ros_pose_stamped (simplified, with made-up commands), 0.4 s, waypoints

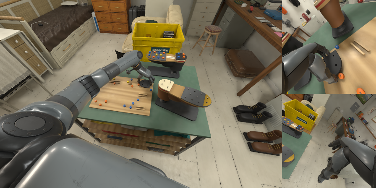R 505 -335 1282, 0 0 -100, 100 0 0, 96, tips 17 -13 122, 29 106 123, 6 107 125, -18 107 121. L 660 202 764, 1 1 -100, -21 98 0, 74, tips 16 -1 124, 28 -91 125, 6 -92 124, -13 -40 62. Base. Head 21 53. Camera 119 26 1364, 57 22 -79, 36 -93 0
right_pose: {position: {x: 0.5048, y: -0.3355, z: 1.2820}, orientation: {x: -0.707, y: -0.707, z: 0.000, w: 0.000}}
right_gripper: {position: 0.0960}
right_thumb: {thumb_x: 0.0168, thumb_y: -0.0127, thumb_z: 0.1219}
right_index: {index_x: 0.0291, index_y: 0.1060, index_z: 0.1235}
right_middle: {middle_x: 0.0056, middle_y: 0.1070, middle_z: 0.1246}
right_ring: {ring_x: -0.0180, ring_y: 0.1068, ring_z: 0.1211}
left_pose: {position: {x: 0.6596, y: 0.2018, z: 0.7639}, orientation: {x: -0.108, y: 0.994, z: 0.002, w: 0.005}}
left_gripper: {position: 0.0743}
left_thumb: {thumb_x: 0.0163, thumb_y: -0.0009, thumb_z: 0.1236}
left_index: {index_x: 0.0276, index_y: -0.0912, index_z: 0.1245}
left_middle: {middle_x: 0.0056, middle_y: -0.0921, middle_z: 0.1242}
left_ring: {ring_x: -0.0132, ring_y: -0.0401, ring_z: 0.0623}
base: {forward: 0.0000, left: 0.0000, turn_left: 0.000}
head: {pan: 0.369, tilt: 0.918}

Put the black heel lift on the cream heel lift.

right_pose: {position: {x: 0.5053, y: -0.3352, z: 1.2819}, orientation: {x: -0.707, y: -0.707, z: 0.000, w: 0.000}}
left_pose: {position: {x: 0.6597, y: 0.2017, z: 0.7737}, orientation: {x: -0.108, y: 0.994, z: 0.004, w: 0.004}}
left_gripper: {position: 0.0598}
left_thumb: {thumb_x: 0.0167, thumb_y: -0.0103, thumb_z: 0.1243}
left_index: {index_x: 0.0266, index_y: -0.0852, index_z: 0.1247}
left_middle: {middle_x: 0.0056, middle_y: -0.0880, middle_z: 0.1242}
left_ring: {ring_x: -0.0132, ring_y: -0.0411, ring_z: 0.0579}
